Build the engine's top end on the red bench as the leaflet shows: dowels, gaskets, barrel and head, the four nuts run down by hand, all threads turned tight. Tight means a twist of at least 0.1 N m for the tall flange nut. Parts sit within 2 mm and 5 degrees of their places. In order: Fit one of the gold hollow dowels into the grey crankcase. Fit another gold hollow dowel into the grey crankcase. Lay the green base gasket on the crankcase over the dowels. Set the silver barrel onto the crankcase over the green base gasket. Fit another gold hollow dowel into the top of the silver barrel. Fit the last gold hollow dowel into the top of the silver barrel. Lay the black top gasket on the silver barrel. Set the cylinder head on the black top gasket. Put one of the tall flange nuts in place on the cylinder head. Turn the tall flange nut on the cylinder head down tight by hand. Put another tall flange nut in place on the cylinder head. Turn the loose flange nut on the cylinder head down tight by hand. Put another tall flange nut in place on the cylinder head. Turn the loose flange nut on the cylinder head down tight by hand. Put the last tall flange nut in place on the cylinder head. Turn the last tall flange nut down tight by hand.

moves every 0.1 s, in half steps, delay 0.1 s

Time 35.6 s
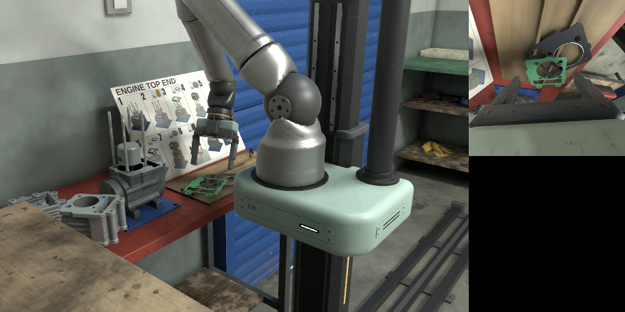C521 R485623549486590458595500468099e475497524

R500532500
R500540500
R500536500
R500524500
R500512500
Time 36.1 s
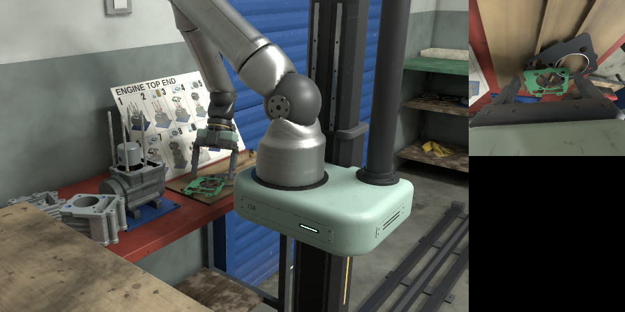C521 R485631549486590458595500468099e472503529

hold
hold
R500500500499500498485
hold
hold
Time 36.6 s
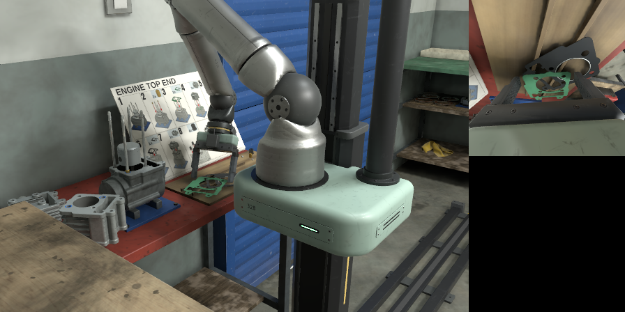C521 R485633549486590458595499468099e472504530

hold
hold
hold
R500492500
R500482500e499490487
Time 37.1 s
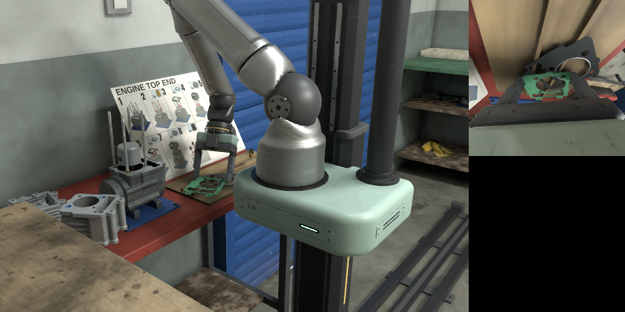C521 R485633549487590458595499468086e471504530

R499474498500498500500
R497468497500494500500
R492462492500484500500
R489460485500474500500
R486462482500468500500
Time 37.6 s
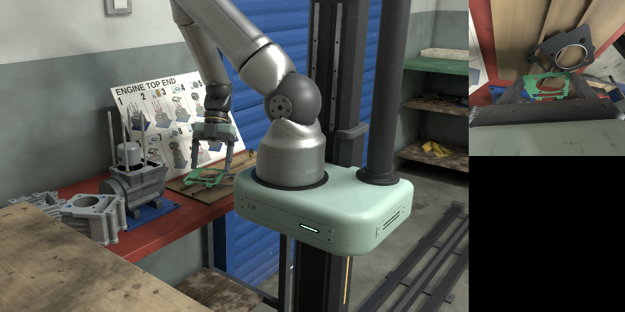C521 R484624548490590457597499477086e472499524

R483462481500464500500
R482460482500464500500
R483460481498464501500
R483462481498464501500
R482462482500464500500
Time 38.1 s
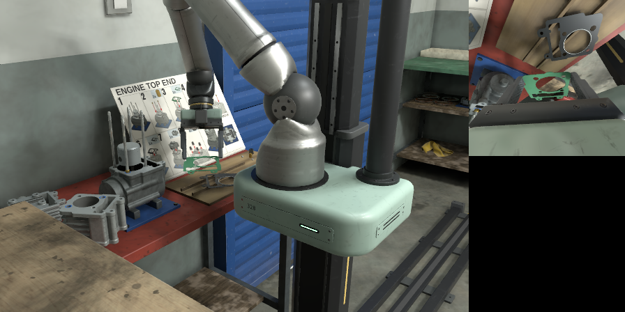C521 R479613543505590456599500510086e473491512

R482460482500462500500
R484460483499462498500
R484462483499464498500
R482462484498464501500
R482462484498464501500
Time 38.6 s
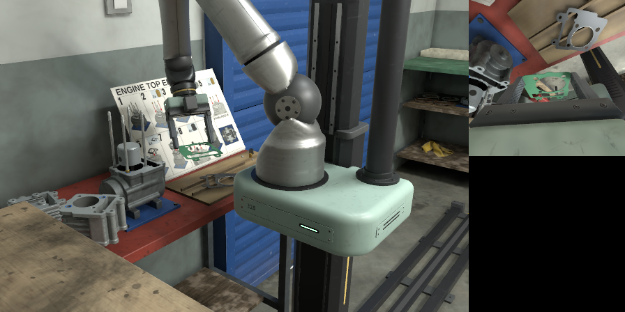C521 R474602538520590460590499544086e476485501

R482462482500464500500
R482462482500464500500
R482460484500464500500
R483460485499464498500
R482460484499464498500
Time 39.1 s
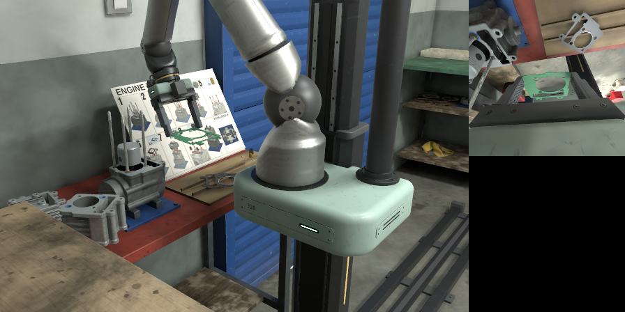C521 R469591534532590470569500573086e482479493

R480462484500464500500
R481462486500464500500
R480462484499462498500
R480462484499464498500
R480460484498464501500
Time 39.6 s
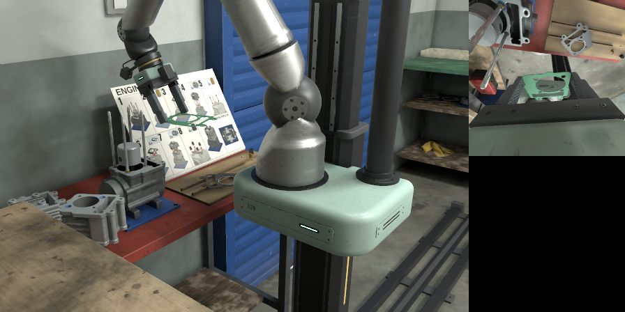C521 R464580529542589483539499592086e488475486

R480460484498464501500
R480462484500464500500
R479462485500464500500
R479462485499464498500
R479466485499464498500
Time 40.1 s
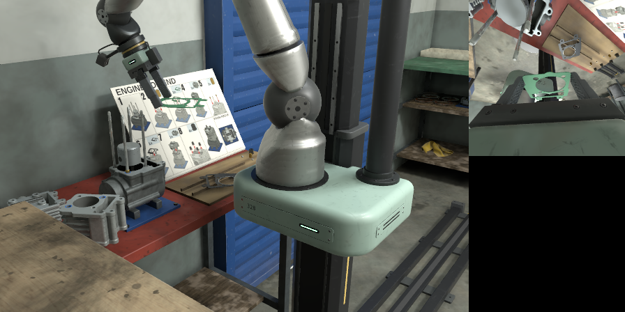C521 R458569525545589498505500600086e495471482

R475474482500464500500
R473482481500464500500
R469494478502464499500
R468502476502464499500
R466508475500462500500
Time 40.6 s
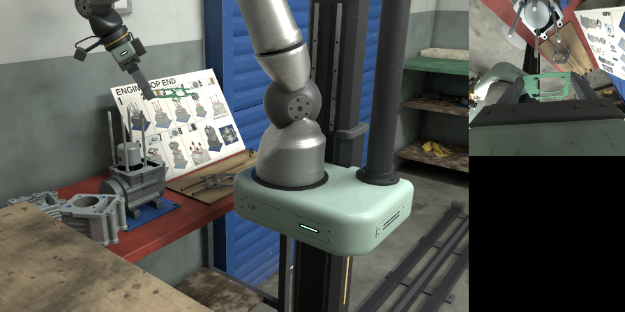C521 R450564520544589514470500595086e498470479

R463512474500464500500
R462516472500464500500
R465516473500464500500
R464514472500464500500
R465512473500464500500
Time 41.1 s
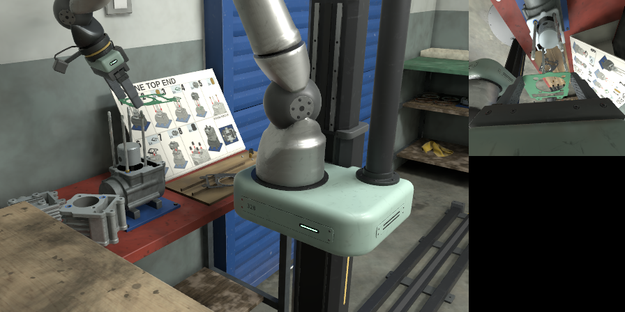C521 R440568513536589528439500579086e495471475

R471512477500472500500
R480508484500480500500
R488504492
hold
R501500502500500500500
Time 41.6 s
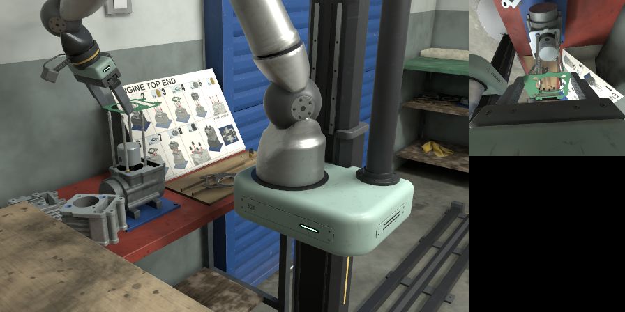C521 R434570508530589535424500566086e493472473

hold
hold
R500502500
R500504500
R500508500
R500512500499500498500
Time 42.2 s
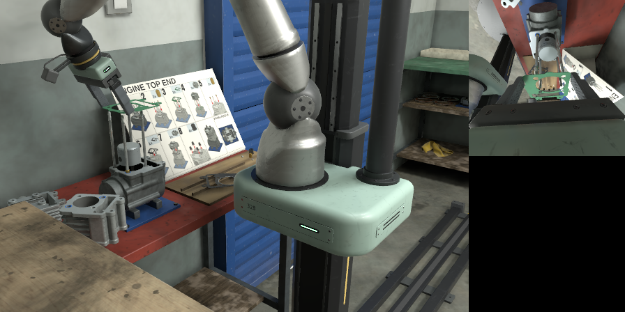C521 R435570508530589535424500565086e493472473

R500516500
R500524500
R500538500
R500552500
R500562500
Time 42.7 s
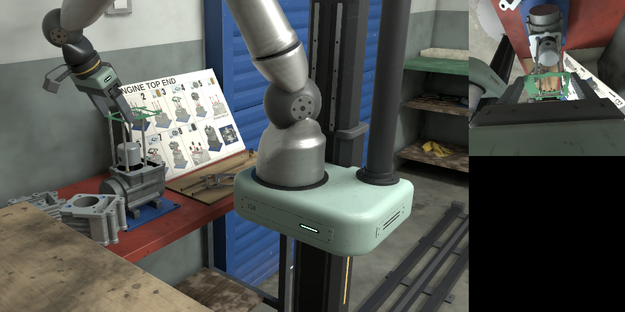C521 R435577509531589535424501566086e490474472

R500564500
R500564500
R500566500
R500566500
R499562498
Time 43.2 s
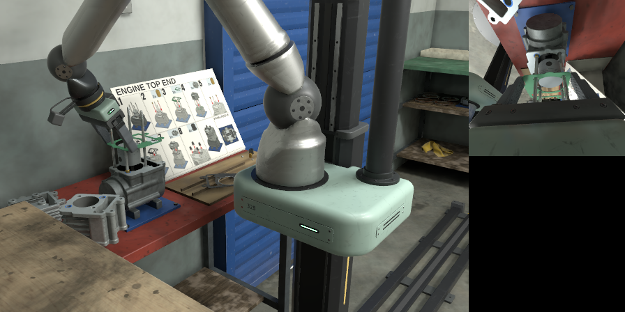C521 R435595509531588535424501566086e479480470

R500548500
R500532500
R500516500
R500508500
hold
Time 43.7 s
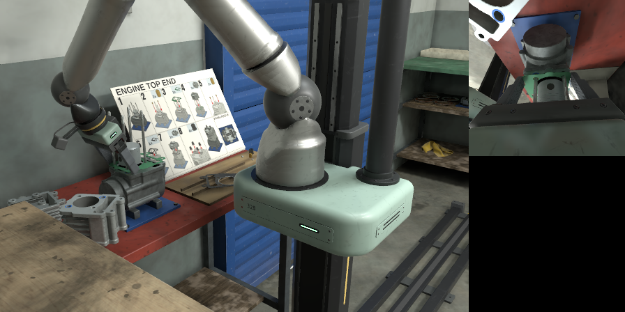C521 R435606508531589535424501566086e472485469

hold
hold
R500500500500500500513
hold
hold
hold
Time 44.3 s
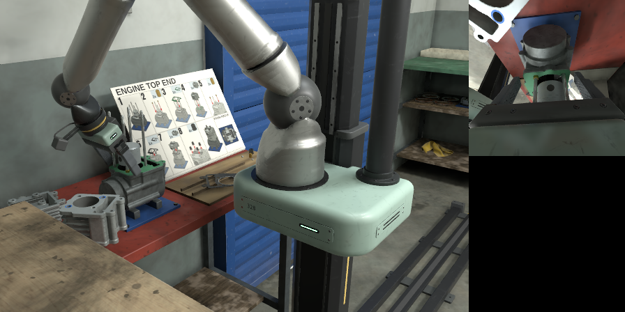C521 R435607509531589535424501566099e472486469

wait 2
R497490497
R495480493
R493472488501502502500
R489470483499506503511
R487480475497514508500
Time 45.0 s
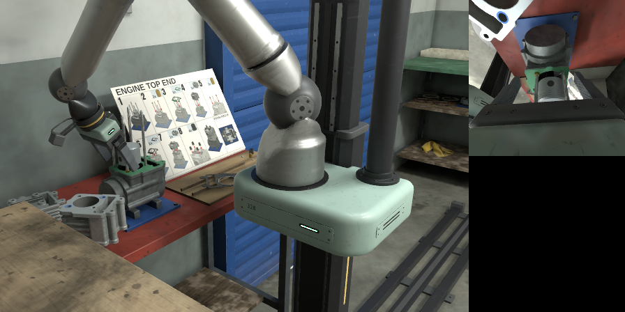C521 R434603507531589535425500566099e474484469

R489496470496524510500
R492506464495530513500
R488510462494532516500
R488510462494532516500
R488512462494532516500
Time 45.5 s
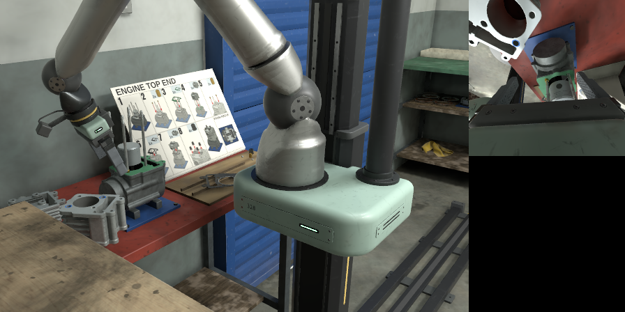C521 R430601498527593524442496581110e476483468

R490512461492534518500
R490510461492534518500
R488510462494532516500
R486510462494532516500
R488510462494532516500
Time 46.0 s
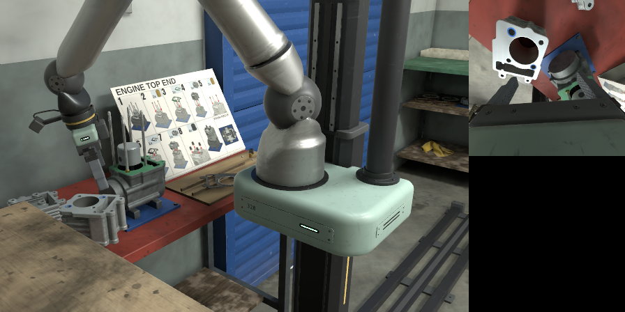C521 R427604488518598512471494596110e478482467

R488510462494534516500
R486512462492534516500
R487510464494532516500
R490508472495524513500
R491504480496518510500
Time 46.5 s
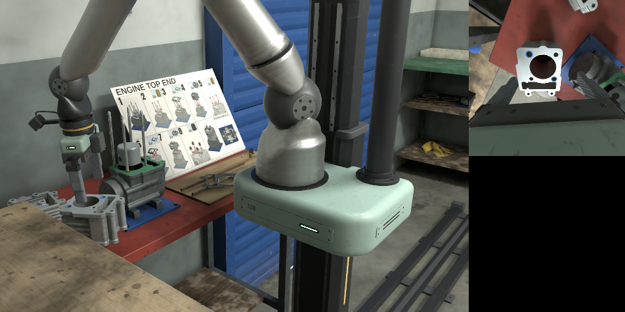C521 R423607477505600502504498600110e479481465

R496502491
hold
hold
R500500500
R500502500
R500510500
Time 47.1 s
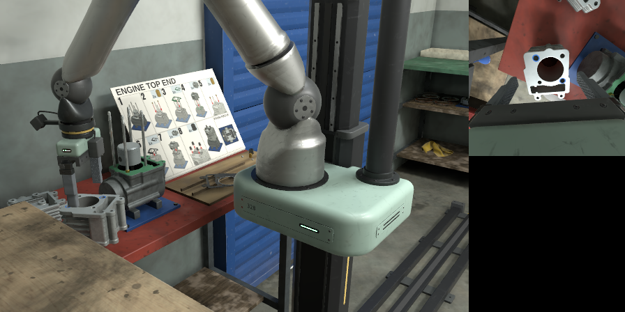C521 R422608475500600500512500599110e480480465

R500520500
R500532500
R500540500
R500534500
R500524500
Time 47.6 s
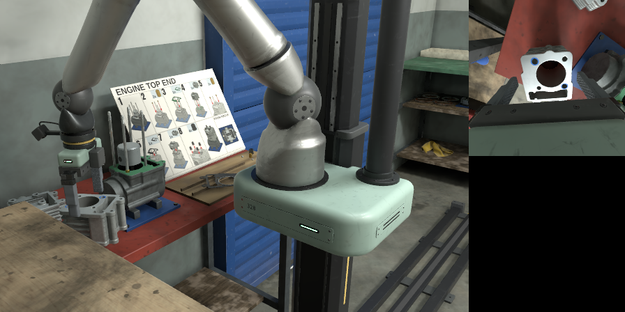C521 R422615475500600500512500599110e476484464

R500512500
hold
hold
R500500500500500500460
R500500500500500500460
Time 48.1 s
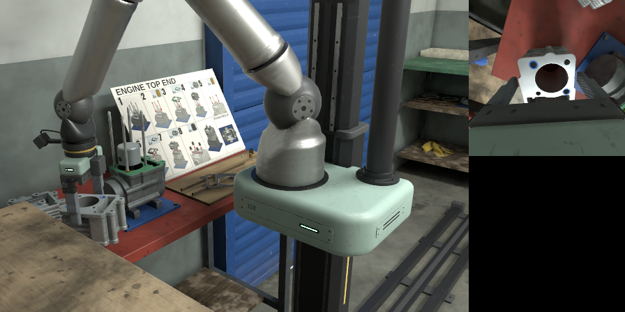C521 R422618475500600500512500599110e473485464

R500500500500500500460
R500500500500500500490
R500500500500500500490
R500500500500500500490
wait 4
R500492500
R500484500
R500470500
R503454501
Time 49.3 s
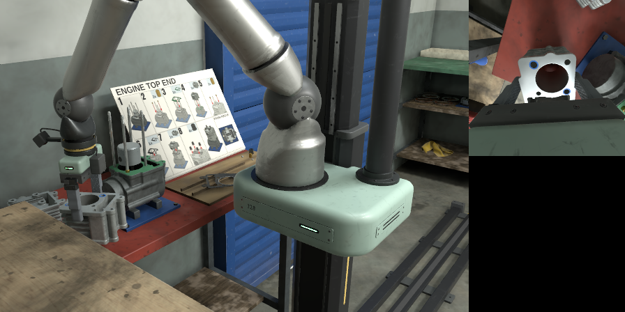C521 R422617474500600500512500599093e474485464

R510430502
R518414506
R523404508500494500500
R525400509500486500500
R527398508500478500500
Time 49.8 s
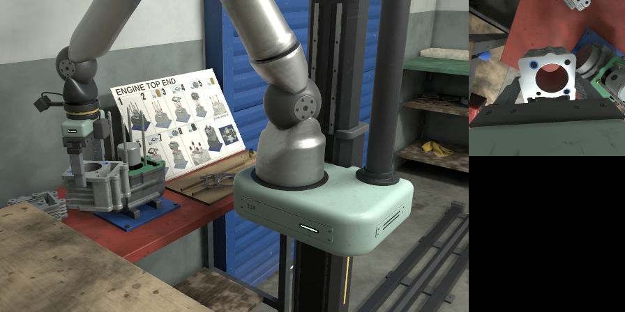C521 R426598476500600500510500600093e489475466

R525398509500472500500
R525398509498468501500
R527396508498466501500
R527398508500468500500
R525400509500468500500
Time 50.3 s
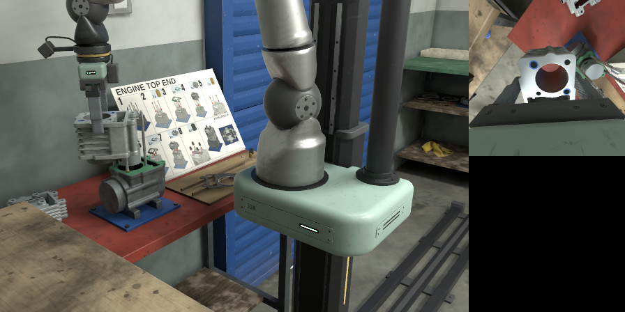C521 R434568478500600500480500598093e511466475

R523406514500466500500
R520414522500466500500
R515434537500468500500
R512456554500468500500
R506480571500468500500
